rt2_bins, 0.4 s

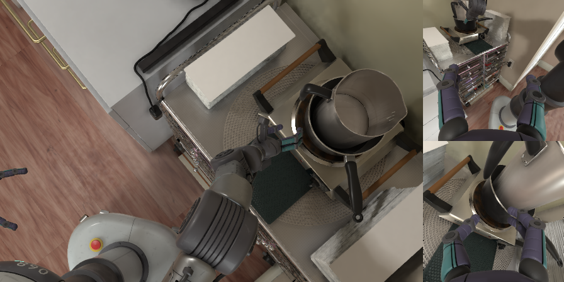R 453 -367 913, 65 -57 -50, -22 -77 60, 36, tips 0 -24 96, 8 23 97, -8 23 97. L 209 95 984, 11 -93 -34, -99 -13 2, 83, tips 0 50 96, 8 -49 97, -8 -49 97. Camera 267 -242 1741, 16 3 -99, 22 -98 1

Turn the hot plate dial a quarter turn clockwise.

0 73 116 86 112 117 135 145 128 128 128 128 128 128 128 128 128 128 128 128 128 128 128 0 128 128 128 128 128 128 128 128 128
